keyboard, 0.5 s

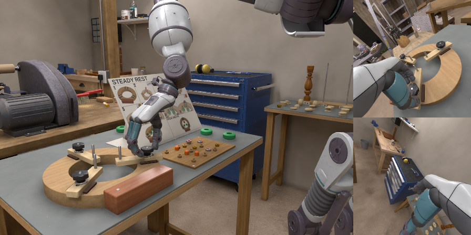R 533 -200 1516, 0 100 0, -5 0 100, 119, tips 21 -14 152, 30 130 154, 6 130 155. L -93 291 799, -1 100 1, 67 0 74, 50, tips 21 -23 154, 34 -93 154, 9 -93 154. Base. Camera 373, 0 24 97, 100 0 0

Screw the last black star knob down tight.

L> q56
